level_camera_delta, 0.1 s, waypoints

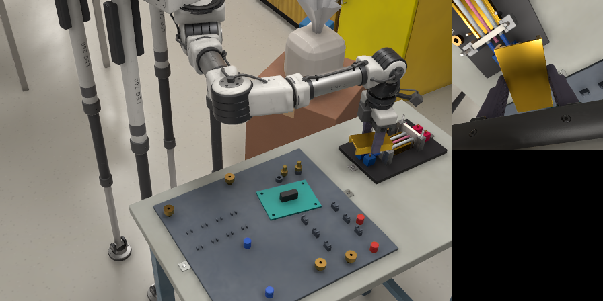R 360 933 1089, -1 100 0, 20 0 -98, 51. Base. Camera 1038, 0 66 75, 100 0 0

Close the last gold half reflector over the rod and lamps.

R543495540500485499490 B500500500
